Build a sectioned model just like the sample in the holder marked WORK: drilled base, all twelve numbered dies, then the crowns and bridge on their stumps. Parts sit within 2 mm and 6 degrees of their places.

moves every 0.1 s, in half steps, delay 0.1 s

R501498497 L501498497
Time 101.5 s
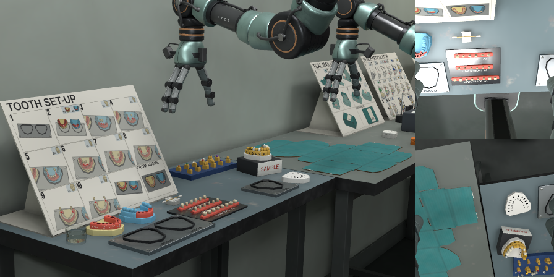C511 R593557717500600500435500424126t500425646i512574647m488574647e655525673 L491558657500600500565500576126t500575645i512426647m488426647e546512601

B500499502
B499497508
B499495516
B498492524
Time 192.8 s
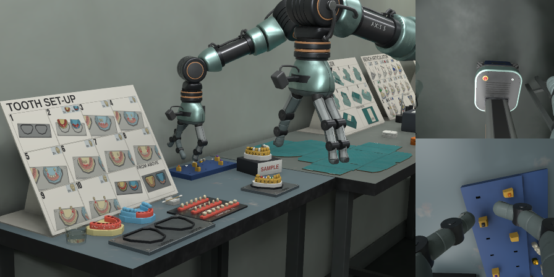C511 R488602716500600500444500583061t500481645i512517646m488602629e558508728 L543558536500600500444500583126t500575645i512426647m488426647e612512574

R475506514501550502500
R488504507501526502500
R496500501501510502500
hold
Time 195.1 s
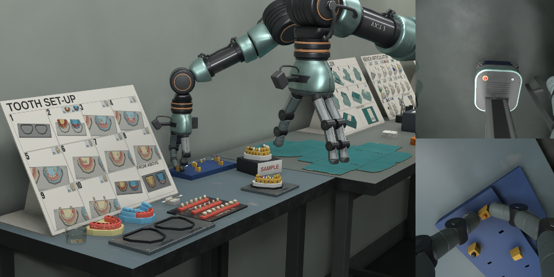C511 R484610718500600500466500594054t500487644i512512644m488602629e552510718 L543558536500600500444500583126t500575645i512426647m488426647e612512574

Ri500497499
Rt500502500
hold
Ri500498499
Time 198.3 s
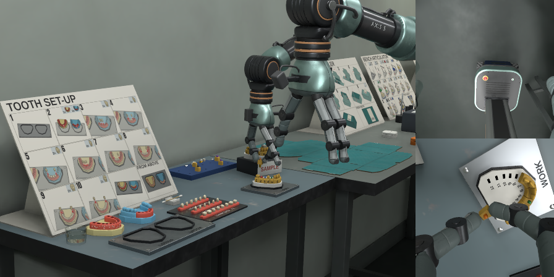C511 R538598693500600500564500423053t500488644i512512644m488602629e592507741 L543558536500600500444500583126t500575645i512426647m488426647e612512574

R549502477500410500500
R542506482500426500500
R534508487500446500500
R520508490500468500500
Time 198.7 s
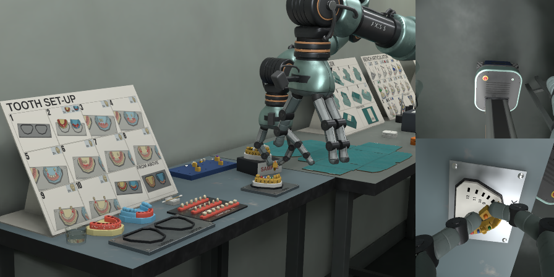C511 R547600689500600500595500468053t500488644i512512644m488602629e601509738 L543558536500600500444500583126t500575645i512426647m488426647e611512574

R509512496500486500500
R504522499
R502526499
R502518499
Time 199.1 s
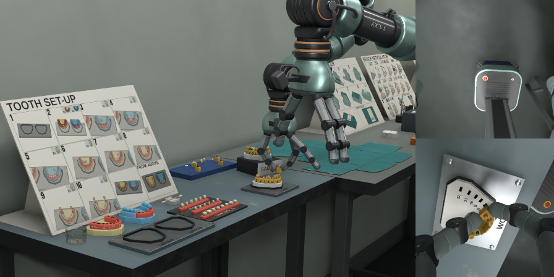C511 R548604689501600500596499474053t500488644i512512644m488602629e603512735 L543558536500600500444500583126t500575645i512426647m488426647e611512574

hold
hold
hold
R500498500501496497500
R499498498502494493500
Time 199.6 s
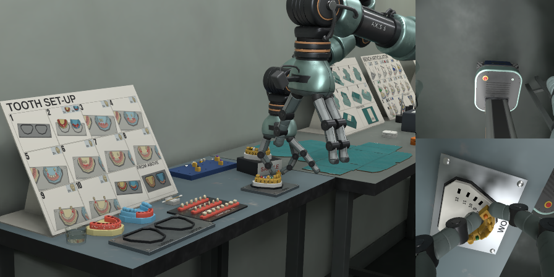C511 R548605689501600500596499474053t500488644i512512644m488602629e603512734 L543557536500600500444500583126t500575645i512426647m488426647e611512574

hold
R501500497
R504502499
R504504500
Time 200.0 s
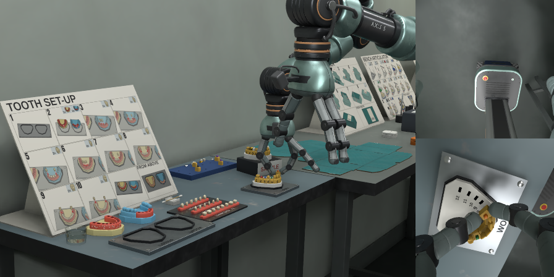C511 R548605688504600501597497476053t500488644i512512644m488602629e602513733 L543558536500600500444500583126t500575645i512426647m488426647e611512574

R504506500
R502508499
R502508499
R502506499
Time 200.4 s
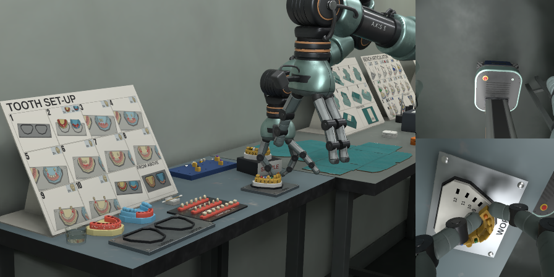C511 R548607688504600501597497476053t500488644i512512644m488602629e602514732 L543558536500600500444500583126t500575645i512426647m488426647e612512574

hold
hold
hold
Rt500499500i500501500
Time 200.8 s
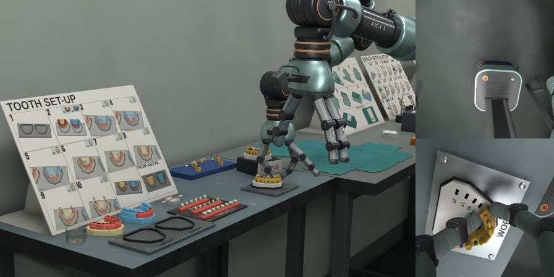C511 R548608688504600501597497476053t500488644i512512644m488602629e602514731 L543558536500600500444500583126t500575645i512426647m488426647e611512574

hold
Rt500499500i500501500
Rt500499500i500501500
hold
